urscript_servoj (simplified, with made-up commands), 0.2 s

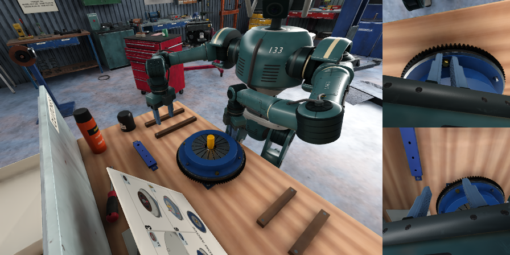R joints 79 42 -72 101 -95 103 141, 464 -189 190, -1 0 -100, -99 -10 1, 60. L joints 86 16 -104 127 -103 81 -96, 261 15 85, 2 0 -100, 47 88 1, 16. Torso joints 484. Base. Camera 777 347 593, -52 -61 -60, -74 68 -5
right: servoj([1.3831, 0.7382, -1.2490, 1.7665, -1.6649, 1.7935, 2.4654])
right: rq_move(116)
left: servoj([1.4974, 0.2734, -1.8155, 2.2123, -1.8028, 1.4133, -1.6678])
left: rq_move(218)
set_torso([0.484])
set_base([0.000, 0.000, 0.0000])

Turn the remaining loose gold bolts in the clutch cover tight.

left: servoj([1.4613, 0.2696, -1.7847, 2.2009, -1.8108, 1.4544, -1.2771])
left: rq_move(195)
set_base([0.000, 0.000, 0.0001])
